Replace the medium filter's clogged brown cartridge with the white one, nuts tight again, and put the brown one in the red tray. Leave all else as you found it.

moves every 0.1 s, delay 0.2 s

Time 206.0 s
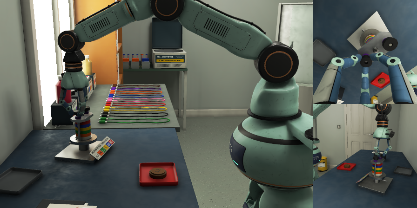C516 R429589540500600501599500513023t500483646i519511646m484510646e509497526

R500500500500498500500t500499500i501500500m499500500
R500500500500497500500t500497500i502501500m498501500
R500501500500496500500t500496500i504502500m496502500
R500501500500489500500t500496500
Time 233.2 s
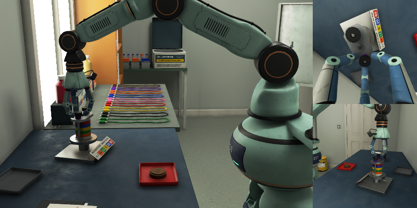C516 R429590541500600501556500417036t500474646i523513647m478513647e510496527

hold
hold
hold
hold
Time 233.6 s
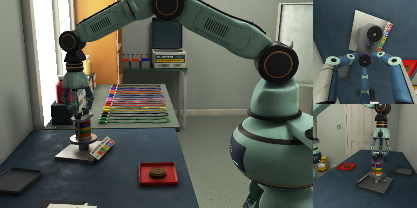C516 R429590541500600500590500456036t500474646i523513647m478513647e510496527

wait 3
Rt500505500i495497500m505497500
hold
Ri495497500m505497500
Rt500505500i495497499m505497499
Rt500499500i497499499m501500499
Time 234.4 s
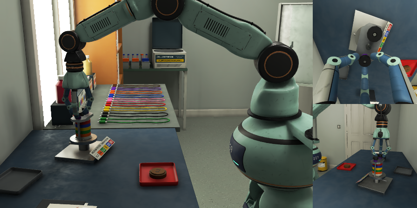C516 R429590541500600500589500455029t500477646i520511647m480511647e510496527

Rt500505498i493496497m507496497
Rt500509495i487493493m513493493
Rt500514494i483490491m518490491
R500500500501512500500
R500500500501535500500t500512495
R500500500500551501500i484492491
R500500500500555501500i483493491m515489491
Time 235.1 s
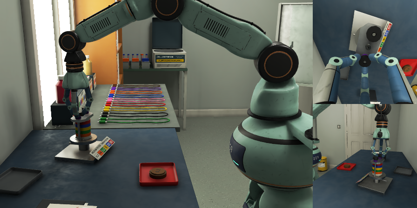C516 R429590541500600500588500453023t500480646i517509646m483510646e510496527

R500500500500557500500
R500500500500557500500
R500500500500555501500
R501500500500556501500i482494492
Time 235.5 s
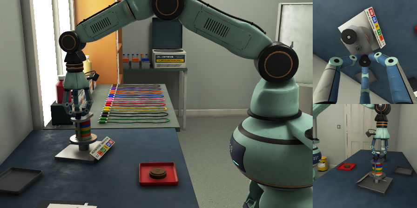C516 R429590540500600500523500403023t500480646i517508646m484510646e510496527

R501500500500557500500
R500500500500555500500
R500500500501556500500
R500500500500556500500
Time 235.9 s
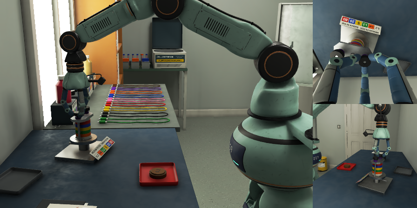C516 R430590540500600500442500419023t500480646i517509646m483510646e510496527

R500500500500556501500
R500500500500555501500
R500500500500557500500t500510495i484495492m514489492
R500500500500557500500i483495492
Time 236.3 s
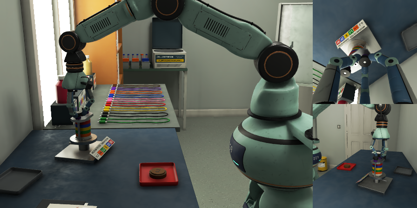C516 R429590540500600500401500489023t500480646i517509646m483510646e510496527

R500500500501555500500t500509496i485496493m513489493
R500500500501556500500t500507497i487497494m510491494
R500500500500557501500
R500500500500557501500i486499494m510490494
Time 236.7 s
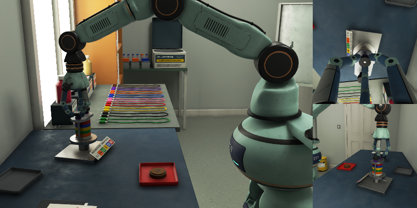C516 R429590540500600500419500559023t500480646i517509646m483510646e510496527

R501500500500554500500t500508497i484500494m511487493
R501500500500551500500t500510496i482501493m512484492
R501500500500546501500t500511496i479501492m512482491
R501500500501542501500m512481490
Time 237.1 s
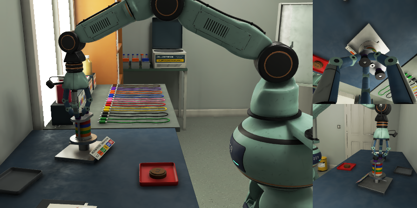C516 R429590540500600500491500600023t500481646i518506646m484513646e510497527

R501500499500530500500i478503492m511480491
R500500499500514500500t500511495m510480491
Ri477504491m509478491
R500500499i481499491m508478491
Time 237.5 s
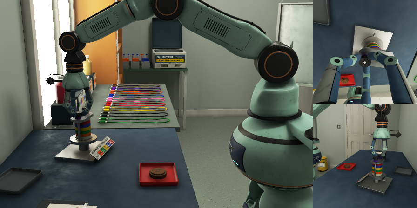C516 R429590540500600500556500583023t500481646i519505646m486515646e510496527

hold
hold
R499500499500508500500t501518491i476493487m513473486
R499500499500515500500t501519490i474492485m514472484
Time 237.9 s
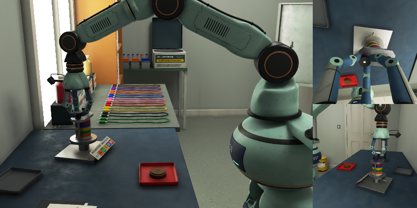C516 R429590541500600500559500581023t500480646i516511646m487514646e510496527

R499500499500517500500t501520490m514471484
R499500499500517500500t501519490
R499500499500517500500t501519490m514470484
R499500499500517500500t501519490
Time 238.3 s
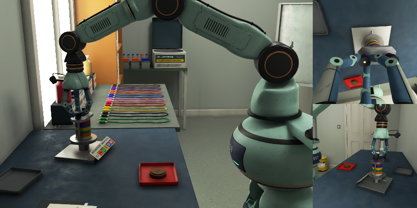C516 R429590541500600500573500568022t500480646i515510646m487514646e510496527

R499500500500517500500t501519490i475492486
R499500500500516500500t501519490i475493486m513470484
R499500499500511500500
hold
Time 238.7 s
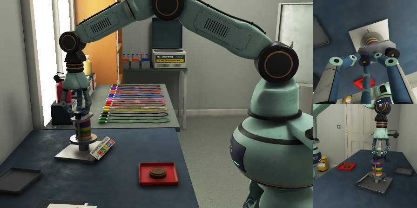C516 R430590540500600500587500549022t500480646i516509646m488514646e510496527

hold
R498499500t501515493i481493490m511478489
R498498500t500505498i493499497m504494497
R498497500t500499500i501501500m499500500
R498494500t500497500i502502500m497501500
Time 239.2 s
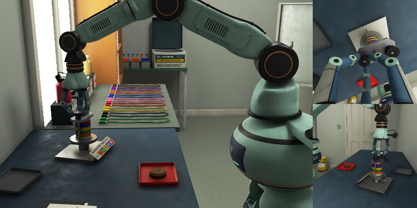C516 R430590540501600500590500544022t500479646i517508646m489514645e510496527

R499488500t500495500i503503500m495500500
R500483500500497500500t500487500i512507500m486504500
R501482501500479500500t500491500i510506500m484502500
R501484503500459500500m488501500
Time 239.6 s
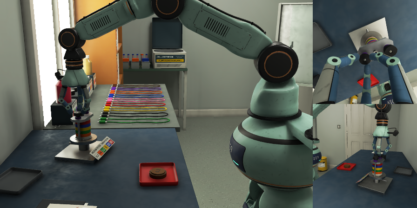C516 R429587540500600500590500544030t500475646i520511646m485516646e510495527

R502487506500449499500t500499500m495499500
R502490510500447499500
R502493512500445500500
R503496514500445500500m500499500
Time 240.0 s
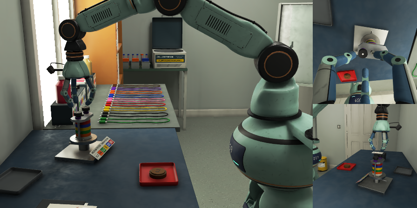C516 R430580542500600500548499588050t500467646i529516646m472518646e512493527

R504497515500444499500
R503498515500445499500
R503499515499445499500
R503500515499444499500
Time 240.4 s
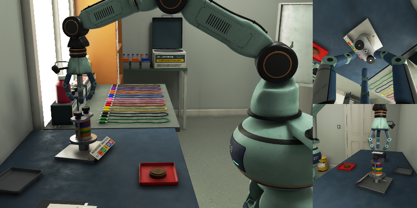C516 R431578548500600501467499594050t500467646i529516646m472517646e513491530

R503503513500445500500
R503507512500445500500
R502510509500453499500
R501513505500462499500
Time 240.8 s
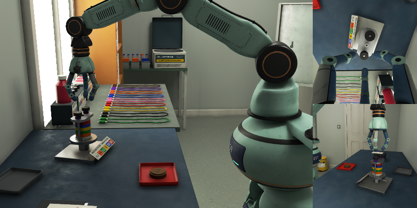C516 R433579555500600500408500539050t500467646i529516646m471517646e514491533

R500510501500478500500
R500505500
R500502500
hold
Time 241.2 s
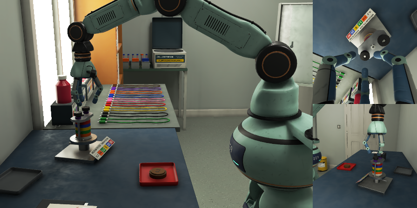C516 R433583557500600500400500494050t500467646i529516646m472517646e513493534

hold
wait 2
R500502500t500504500i496498500m503498500
R500505500
R499511500t500504500i496498500
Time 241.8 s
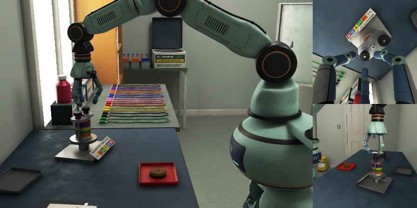C516 R433584557500600500400500494050t500467646i529516646m472517646e513493534

R499515501t500504500i496498500m503498500
R499512501t500504500i496498500m503498500
R500507500t500504500i496498500m503498500
Rt500504500i496498500m503498500
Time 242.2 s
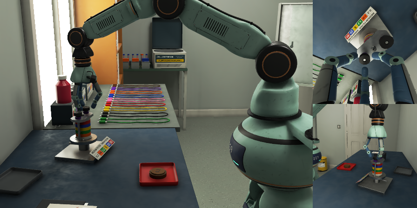C516 R433589557500600500400500494040t500473646i524514646m475514646e512495535

R500502500t500504500i496498500m503498500
R500501500t500504500i496498500m503498500
R500500500t500504500i496498500m503498500
Rt500504500i496498500m503498500
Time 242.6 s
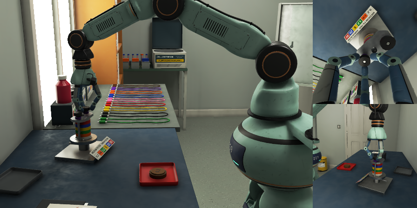C516 R433590557500600500400500494031t500477646i520511646m479512646e511496535

Rt500499500i500501500m503498501
Rt500501499i498499499m501500500
R500500500500503500500t500506497i492495496m506497497
R500500500500518500500t500511496i487492494m510494495
R500500500500535500500t500509497i490493495m508495496
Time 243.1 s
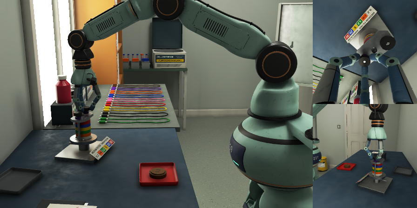C516 R433590557500600500400500494027t500478647i518511647m481511647e511496535

R500500500500543501500t500509497i489494495m508493496
R500500500500545501500t500511496i486496494m508490495
R500500499500546500500t500512495i483496493m508488494
R499500499500545500500t500513494i481496491m509486493
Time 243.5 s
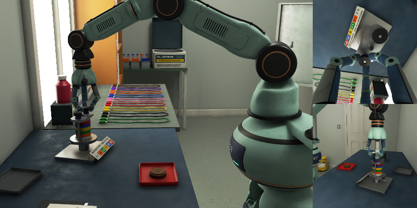C516 R433590557500600500407500536024t500480646i519507646m485513646e512496535

R499500499501546500500m509485493
R499500500501548500500i481498492
R500499501500544501500i482502493m509483492
R501499501500537501500i482505494m507480492
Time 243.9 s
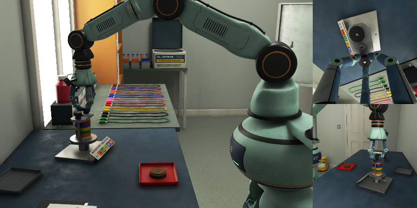C516 R433590556500600500451500587022t500481646i517504645m484514646e511496535

R501499501500523500500i481507494m506479492
hold
Ri480508493m506478492
hold
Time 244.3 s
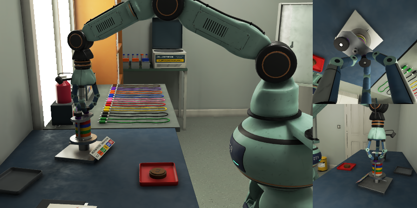C516 R433590557501600500501500600022t500482646i517502645m486515645e511496535

R501499501500502500500t501514493i477508491m509475489
R501499501500506500500t501518491i472506487m514471485
R501499501500509501500i471507487m514470484
R501499500500511501500t501519490
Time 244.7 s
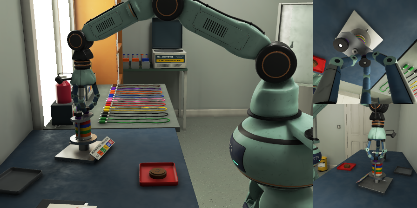C516 R433590557501600500503500600022t500482646i517502645m485515645e511497535

R501499500500513500500t501518490i471507487m513470484
R501499500500513500500t501518491
R502499500500512500500t501518491
R502499500500512500500t501518491
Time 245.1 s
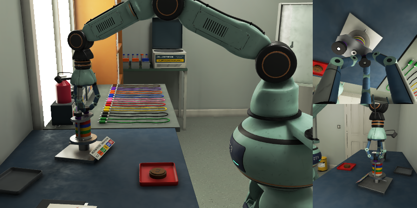C516 R432590557500600500518500598021t500482646i517502645m485514645e511496535

R502499500500512500500
R502499500500508500500
R502499500
hold
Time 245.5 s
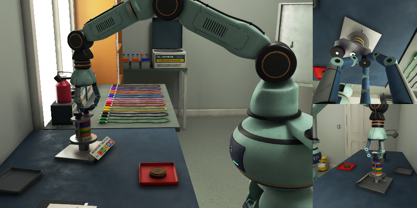C516 R432590557500600500534500594021t500482645i516503645m483513645e511496535

hold
Rt501509496i486499494m509485494
R502498500t500501500i499500500m501500500
R502496500t500498500i502501500m498501500
R501494500t500496500i503504500m496501500
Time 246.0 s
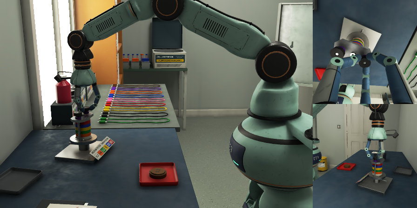C516 R432590557500600500536500593022t500482646i517502645m483513646e511496535

R501486500t500489500i509509500m489503500
R502479500t500486500i512512500m488504500
R509473498t500490501i509511501m492502501
R517471496t500496500i504507501
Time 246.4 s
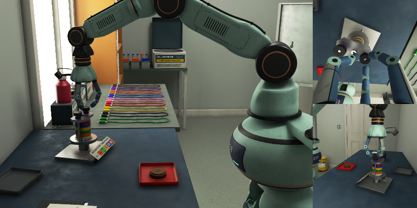C516 R433586557500600500537500593036t500474646i523507646m477516646e512495535

R525474494
R529480492i499501500m500499500
R524488494
R516492496
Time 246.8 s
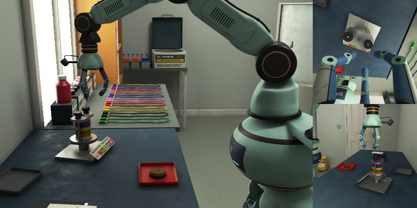C516 R441574555500600500537500593051t500467646i530516647m471517647e519483533

R508496498
R503498499
hold
hold
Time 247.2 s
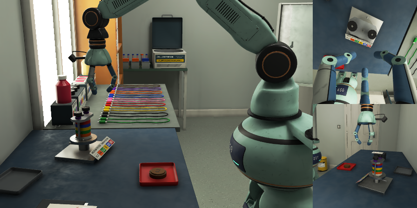C516 R447571553500600500536500593050t500467646i529516646m471517647e525476531

hold
hold
hold
hold
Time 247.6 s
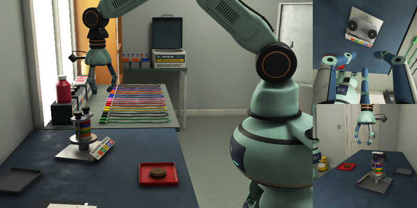C516 R447571553500600500536500593050t500467646i529516646m471517647e525476531

hold
hold
hold
hold
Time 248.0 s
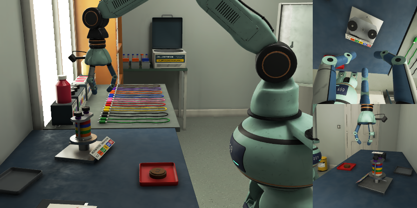C516 R447571553500600500536500593050t500467646i529516646m471517647e525476531

done
